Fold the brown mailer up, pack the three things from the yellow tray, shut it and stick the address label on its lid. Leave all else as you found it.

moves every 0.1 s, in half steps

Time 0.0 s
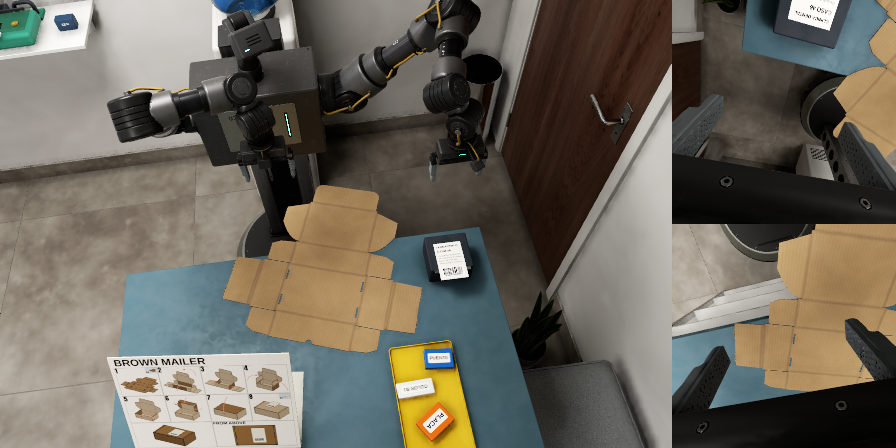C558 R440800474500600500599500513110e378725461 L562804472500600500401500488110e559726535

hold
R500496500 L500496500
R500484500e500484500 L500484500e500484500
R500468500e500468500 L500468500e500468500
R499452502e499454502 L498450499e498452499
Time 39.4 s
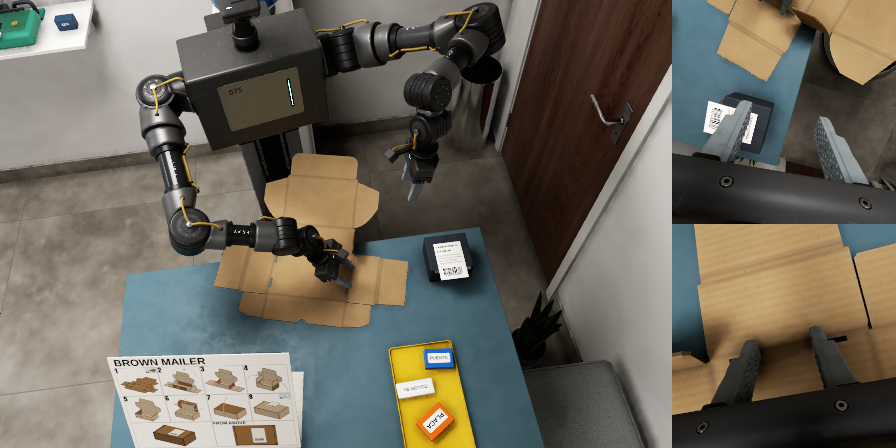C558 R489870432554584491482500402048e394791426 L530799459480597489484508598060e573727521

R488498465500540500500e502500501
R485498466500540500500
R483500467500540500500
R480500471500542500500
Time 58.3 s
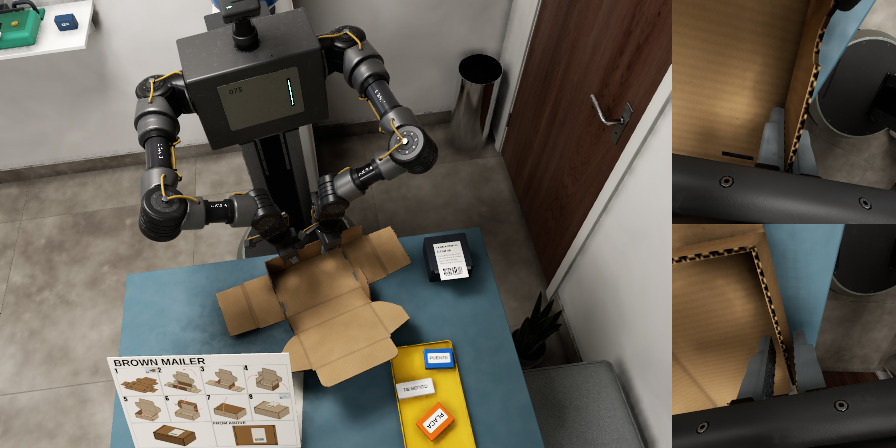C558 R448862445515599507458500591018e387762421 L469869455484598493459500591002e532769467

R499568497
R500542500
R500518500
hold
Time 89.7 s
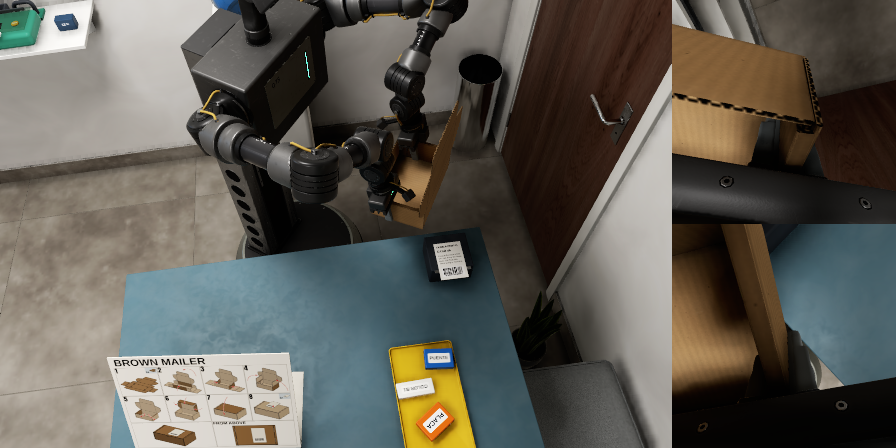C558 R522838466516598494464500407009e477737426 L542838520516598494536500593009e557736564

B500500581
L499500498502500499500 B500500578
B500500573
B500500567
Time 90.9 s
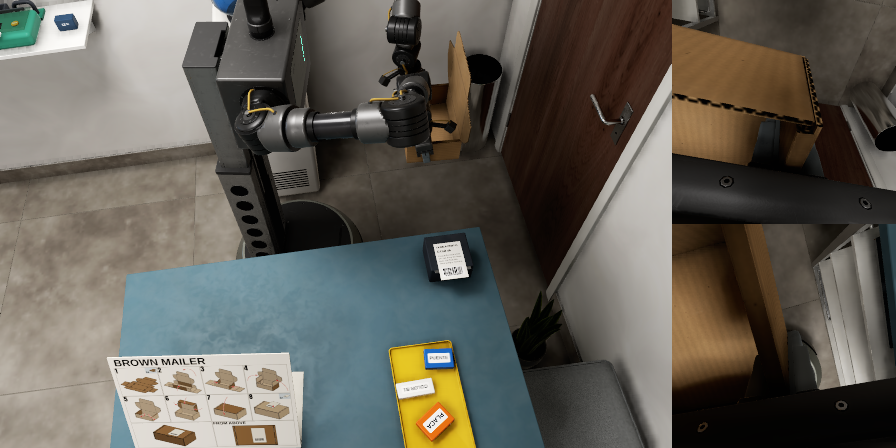C558 R548838514517598501506500400009e526738462 L544838571517598501494500600009e537736621

L500500496 B508500500
B518500499
L504502500 B530500498
B542500498
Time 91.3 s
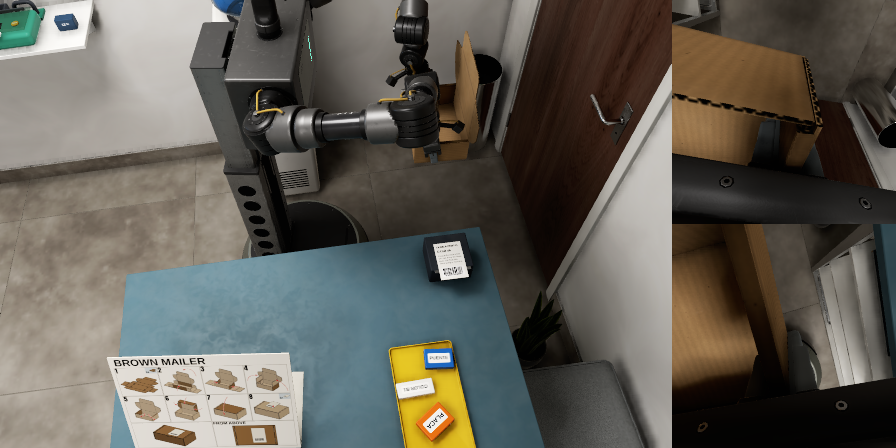C558 R555837513518598501506500400009e533738461 L552837570518598501494500600009e544736620

B552500498
B558500498
B563500498
B567500497
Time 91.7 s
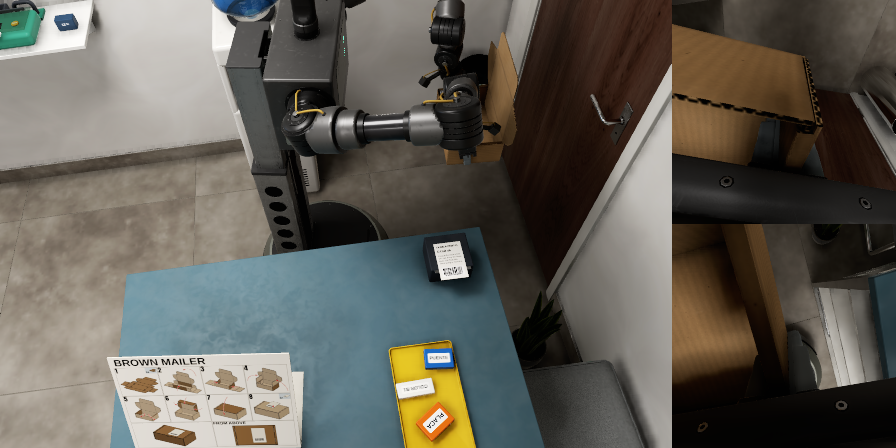C558 R577838511517598501505500400009e555738459 L574838568517598501495500600009e567736618

B568500497
B566500497
B561500498
B556500498
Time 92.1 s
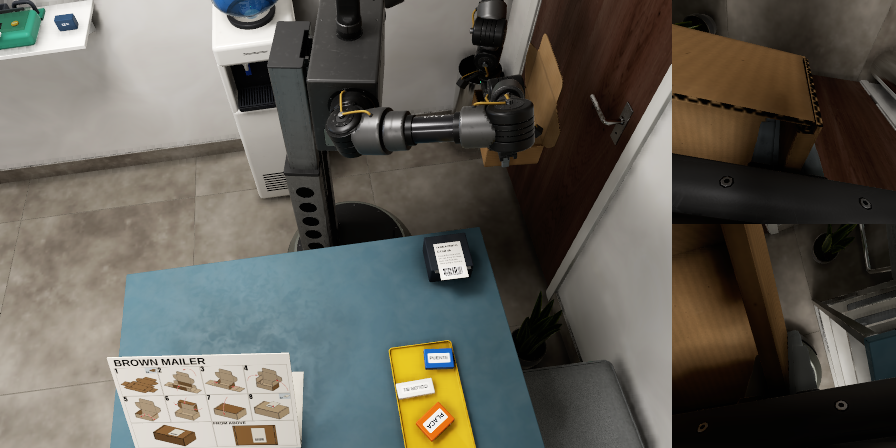C558 R607838507517599501505500400009e582738456 L604838565517599501495500600009e595736615

B548500498
B537500499
B525500499
B514500500
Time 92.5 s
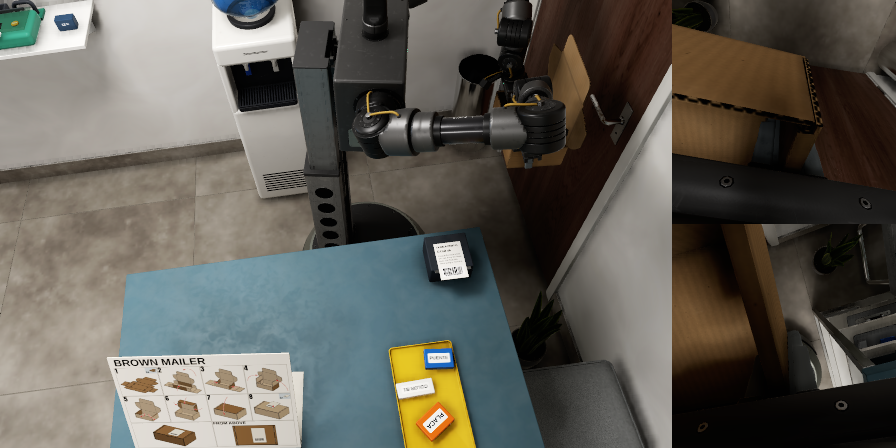C558 R621838506517599501504500400009e598738454 L619838563517599501496500600009e611736613

hold
hold
hold
hold
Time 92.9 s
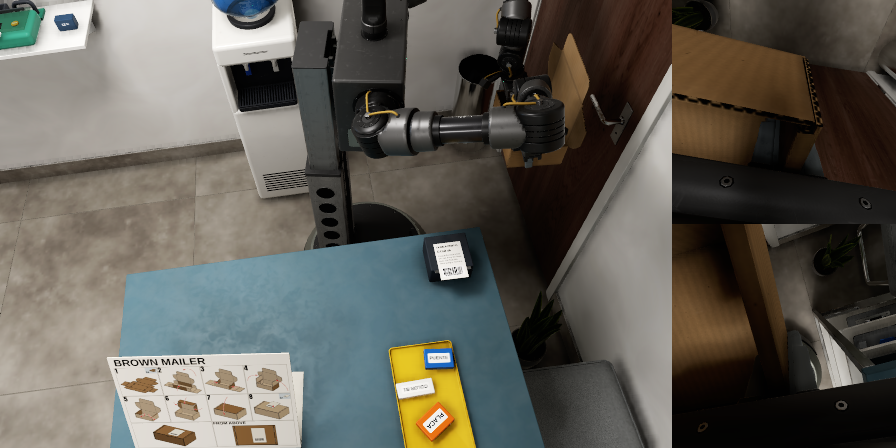C558 R621837506518598501504500400009e599738454 L618837563518598501496500600009e612736613

hold
L502500500500500500500
B500500497
B500500492
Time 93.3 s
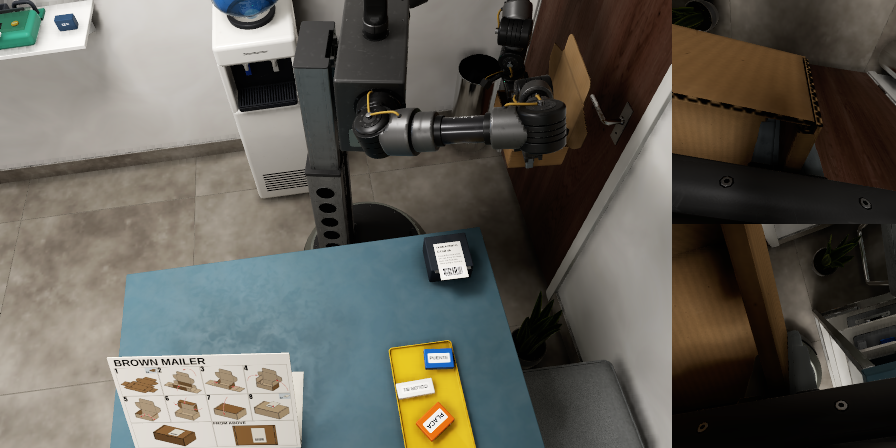C558 R621838506517598501504500400009e599738454 L618838563517598501496500600009e612736613

B500500486
R500500498 L500500498 B500500480
B500500475
R500500498 B500500469
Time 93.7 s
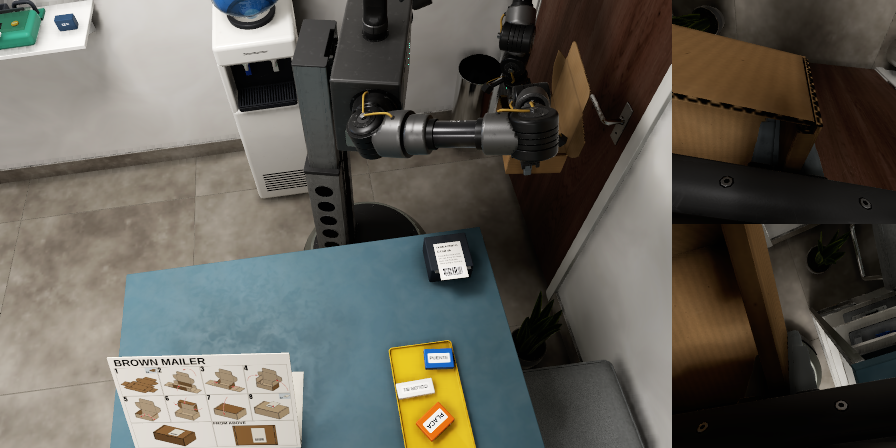C558 R618838498517598500498500400009e594737449 L619838556517598500502500600009e616736607

L500500498 B500500464
R498498498 B500500459
B500500455
B500500450
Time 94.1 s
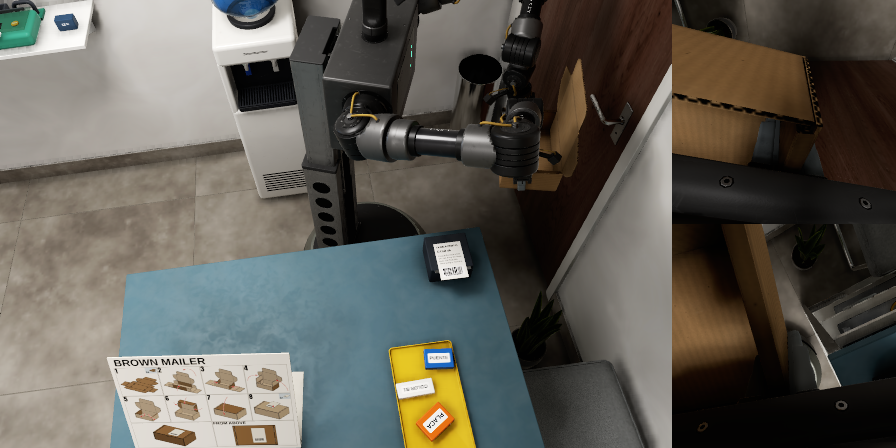C558 R613837486517598498487500401009e582737439 L620838543517598498513500599009e622736593

B500500445
B500500441
B500500437
R497500499 B500500433
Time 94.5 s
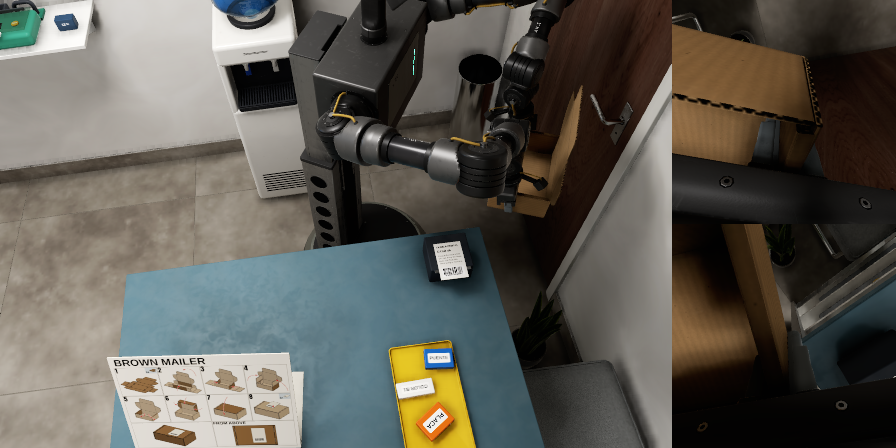C558 R600838465517598494469500405009e563737426 L617838520517598494531500595009e629736572

L499500498 B500500429
B500500425
R497498499 L499498498502500499500 B500500422
B500500420
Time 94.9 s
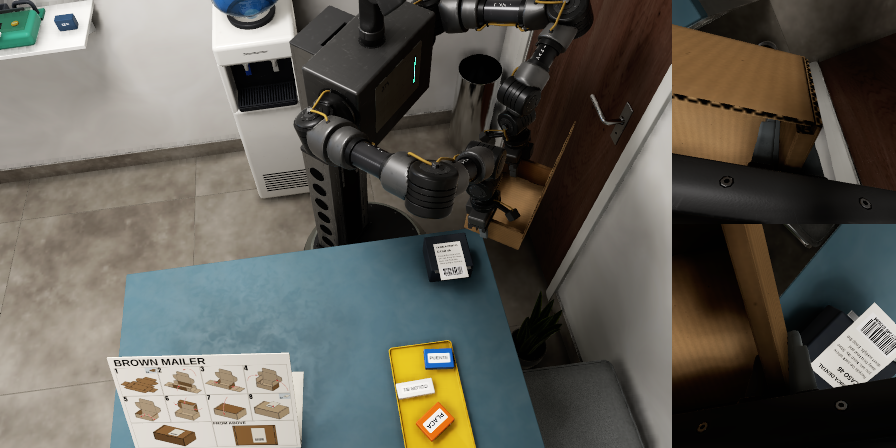C558 R580838445515598491449500414009e537738415 L609838495515598491551500586009e631736544

L498498501 B500500417
L498500501 B500500415
B500500413
B500500411
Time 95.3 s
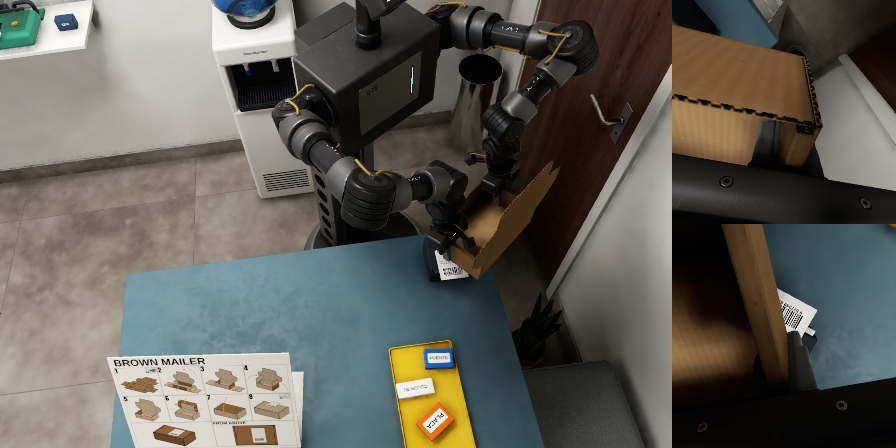C558 R553838429512598488430500429009e505738410 L594838470512598488571500571009e627736512

B500500409
B500500410
B500500410
R499498502500500500500 B500500409
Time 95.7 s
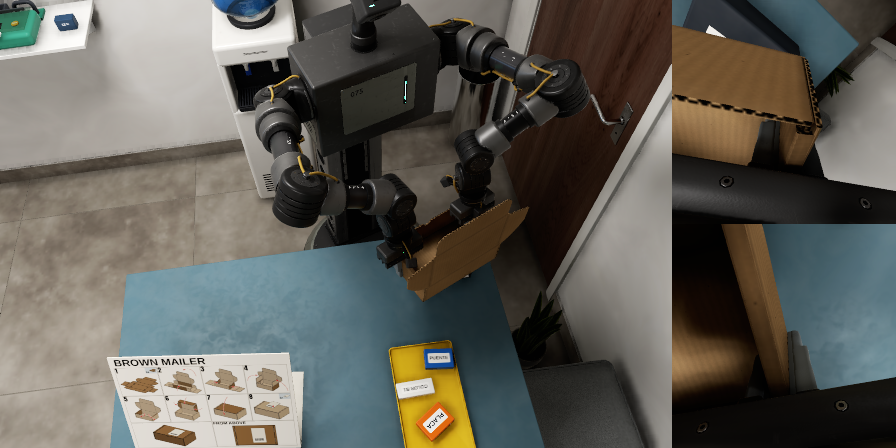C558 R521838419509598485414500450009e470738413 L571838448509598485587500550009e615736480

B500500408
B500500409
B500500411
B500500411
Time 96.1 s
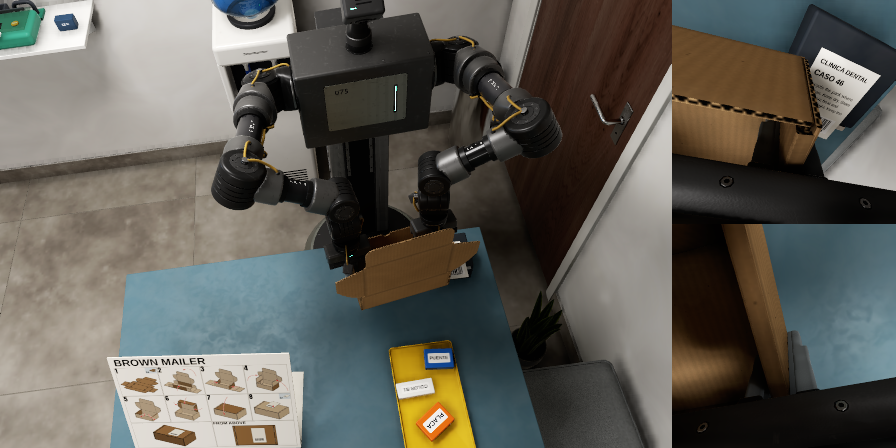C558 R488838417505598483404500474009e436738425 L543838432505598483597500526009e594736452

B500500414
B500500414
B500500418
B500500420
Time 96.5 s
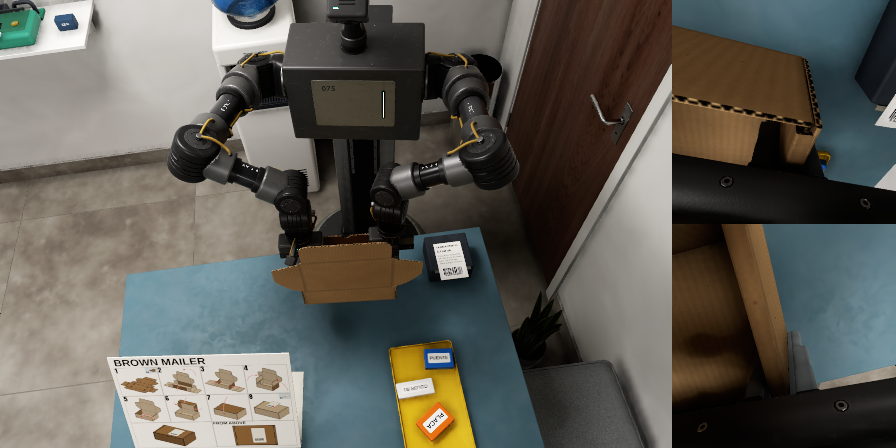C558 R461838423501598483400500495009e409738444 L518838426501598483600500505009e568736432

B500500423
B500500426
R502498502 B500500430
B500500434
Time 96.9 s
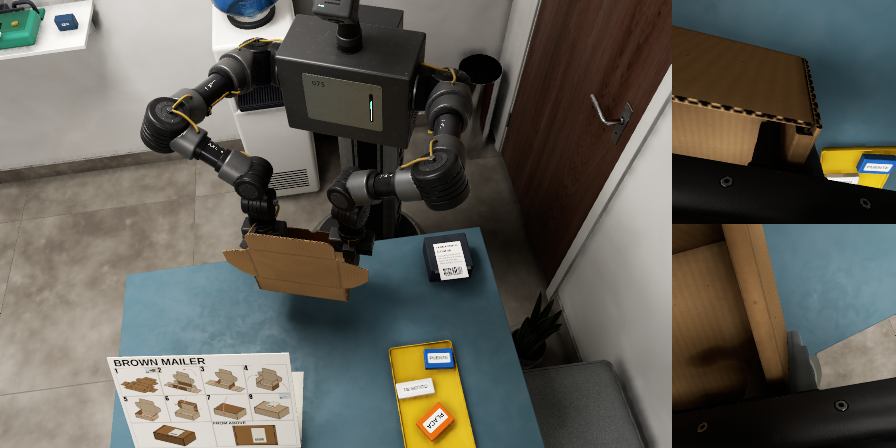C558 R433838435497598483402500519009e390738466 L489838425497598483598500481009e542736420

B500500438
R502498499 B500500441
B500500445
L502500499 B500500450
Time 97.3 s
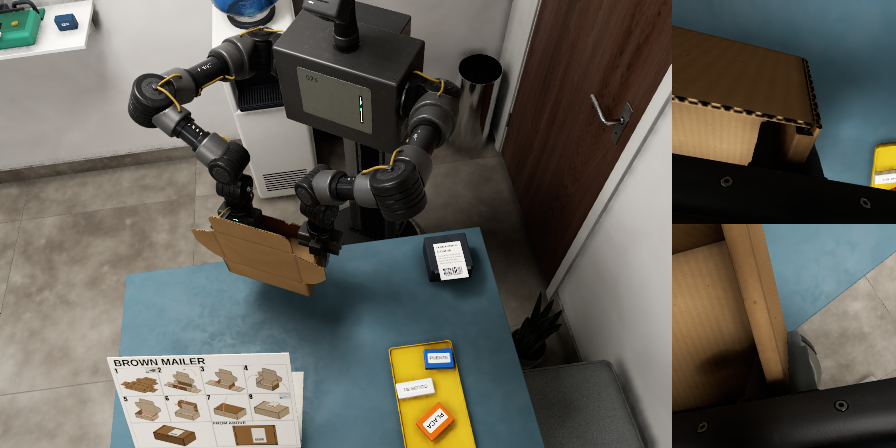C558 R418838446494598484406500533009e378738486 L472838427494598484594500467009e520736414

B500500455
B500500460
L503500501 B500500465
R502498499 L503500501 B500500471
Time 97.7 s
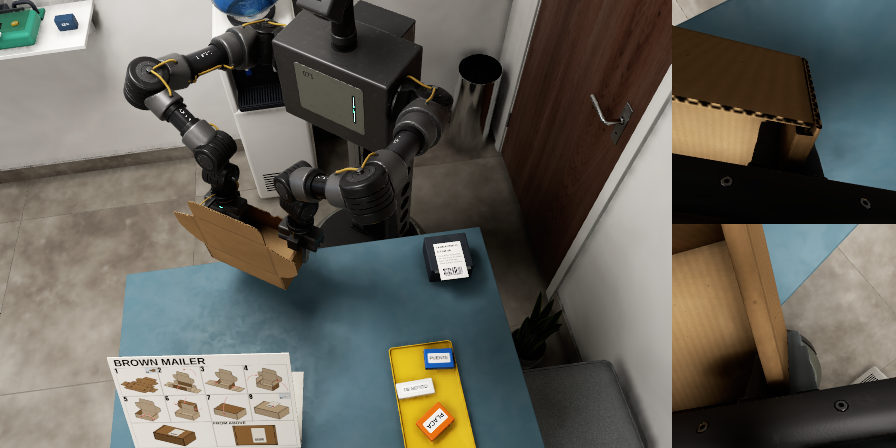C558 R406838457492598485411500545009e372738500 L457838432492598484589500455009e505736412

B500500476
B500500481
R502500499 B500500487
R503500498 L503500498 B500500492
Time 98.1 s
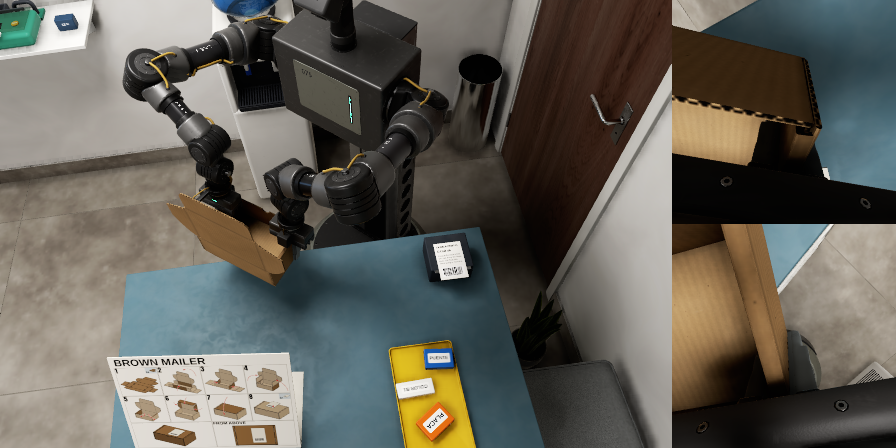C558 R401838462491598485413500549009e370738508 L452838434492598485587500451009e497736412

hold
hold
hold
hold
hold
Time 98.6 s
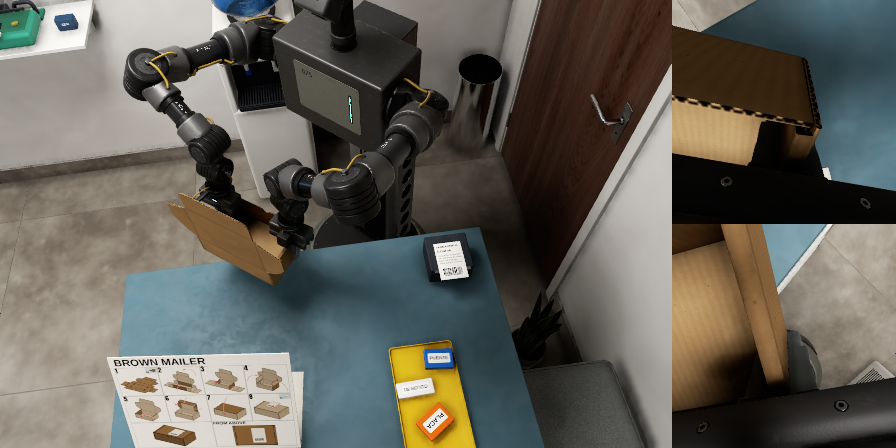C558 R401838462491598485413500550009e369738508 L451838434492598485587500450009e497736412

R521518474500502500500 L519518473
R543538447 L540538444499502498500
R558552431500504500500 L555554423500504500500
R557552429 L553556422
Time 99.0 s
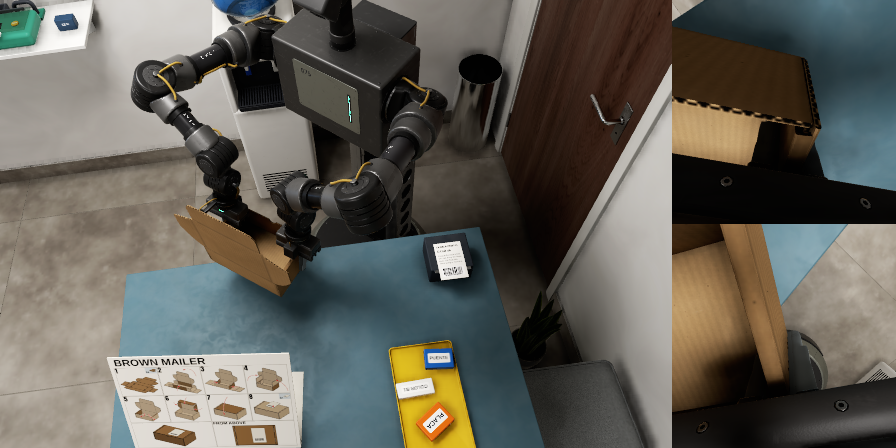C558 R408844455491599485414500551009e376743500 L457843426492599485586500449009e505741407

R550550437498502501500 L546552432
R543550447498502501500 L540550444499500498500e553534474
R539550455 L535548451e547532479
R536552458497502500500 L532550453499502498500e545544481
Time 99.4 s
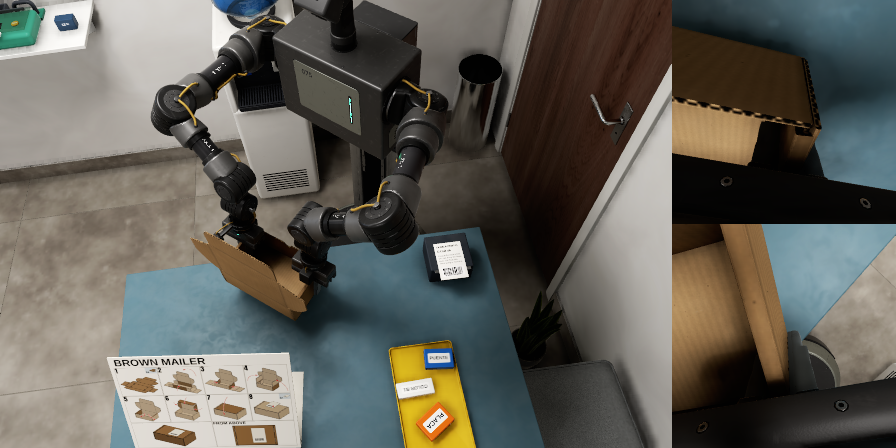C558 R417854443491599486415500552009e387753490 L466854414491599485585500448009e516749401

R533550460498502501500 L529552455e544556482
R529552463 L528554461e539556485
R524550472 L523552470e524544492
R514548482 L515548481
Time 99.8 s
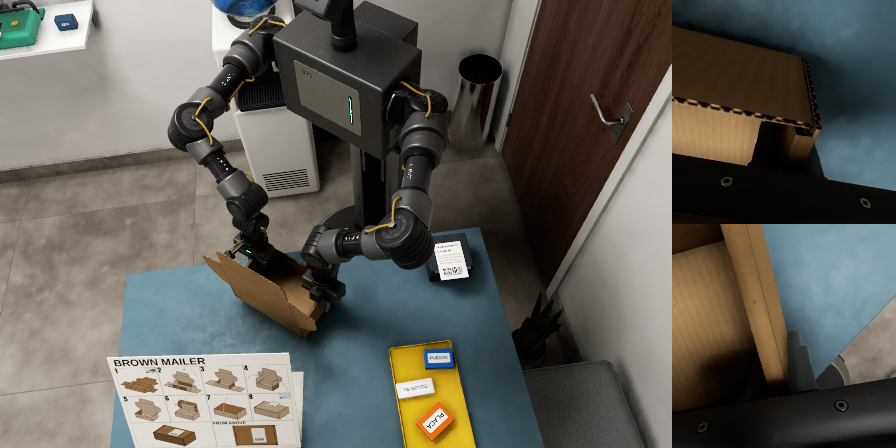C558 R422862436491599486415499553009e395762485 L471863406491599486585500447009e524759398

R507538492497500500500 L507536492
R502526499 L500524497
R500514500 L500514500499500498500
L500508500
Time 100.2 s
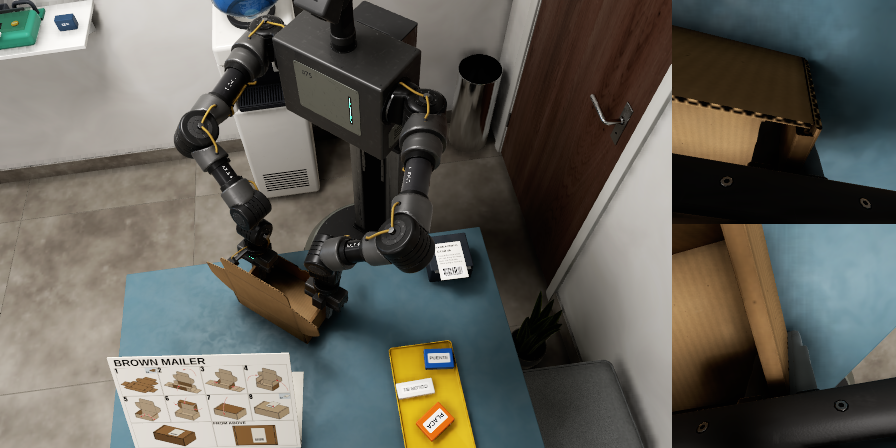C558 R423870435491598485416500554009e397767484 L472869404491598485585500447009e524763398

R500502500500500500500
hold
hold
R499500498 L499500498
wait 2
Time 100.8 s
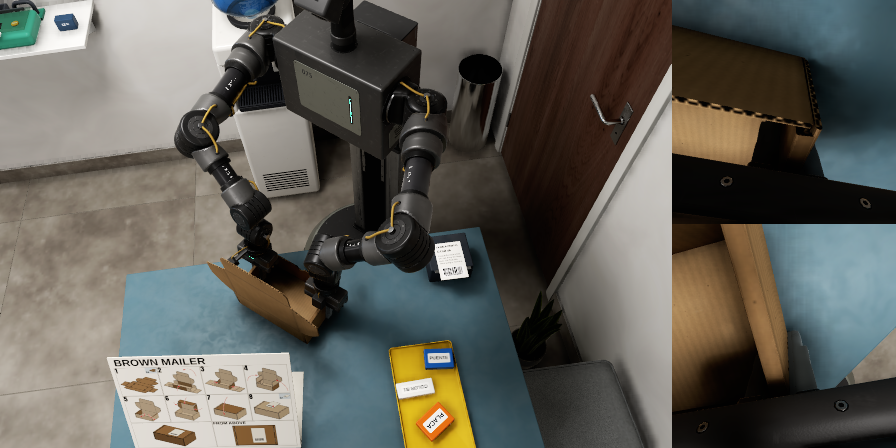C558 R423870435491598485416500554009e397767484 L472869404491598485584499446009e524763398

R500500500
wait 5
R500500500500500500515 L500500500500500500515
hold
hold
hold
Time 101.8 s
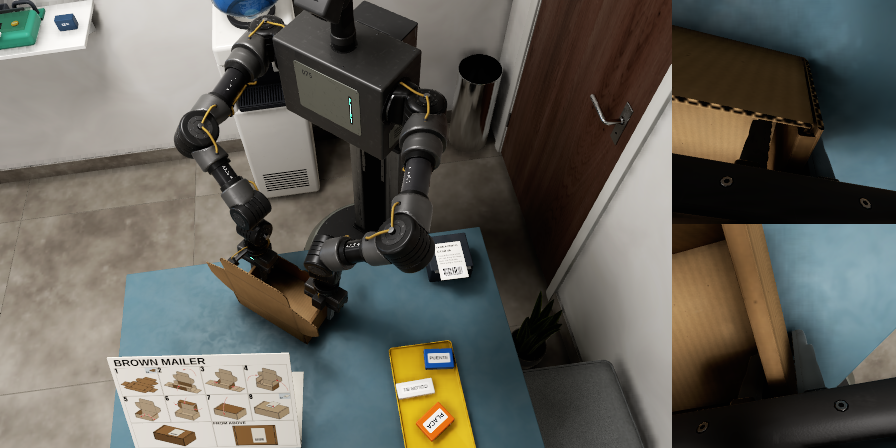C558 R423870435491598485416500554024e397767484 L472869404491598485584500446024e524763398

hold
hold
R500494500 L500494500
R500462503 L501462502
R500420503500498500503 L501422504501500502503
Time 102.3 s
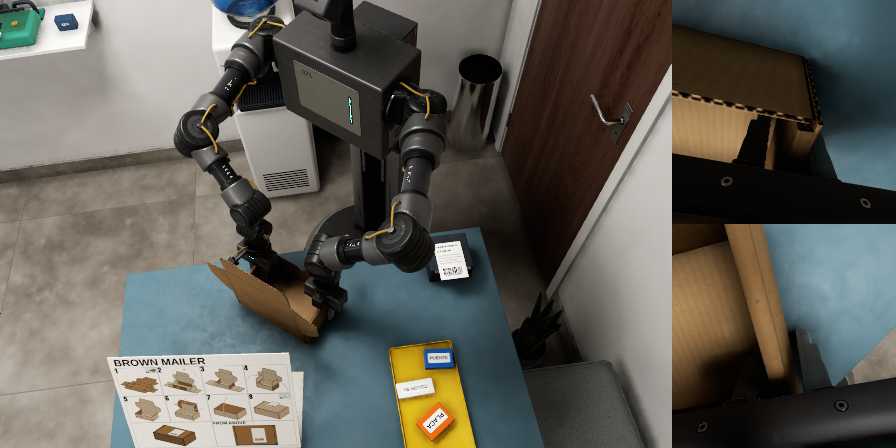C558 R423868435491598485416500554024e396765484 L472867404491598485584499446024e524762398

R500390503 L500392503
R501386504500500500540 L506388501500496500540
R496420505501512494540 L531420481502486499540e541440504
R490462507504526489539 L560458460502472499540
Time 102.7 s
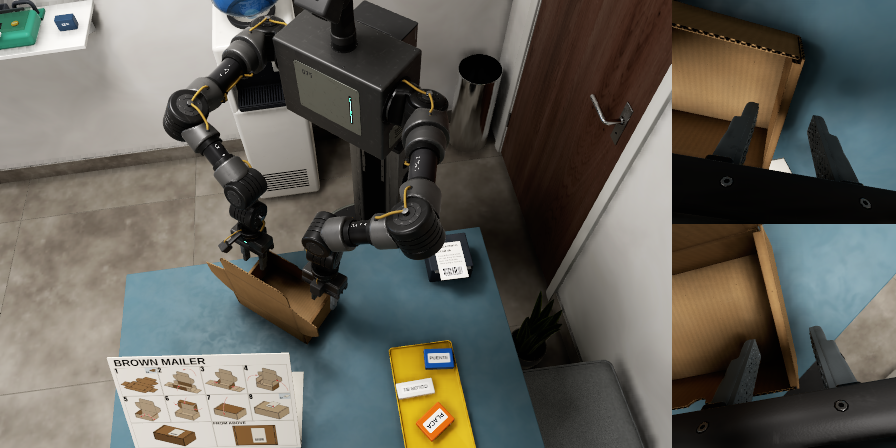C558 R423848436491598485416501555055e393751487 L473848404491598485586500449055e530748399

R486492508505536484500 L582486443502464499540
R486498505505538484500 L587492439500460500532
R488496507505538484500 L588492441500460500500
R487494510504538485500 L588490443499462498500
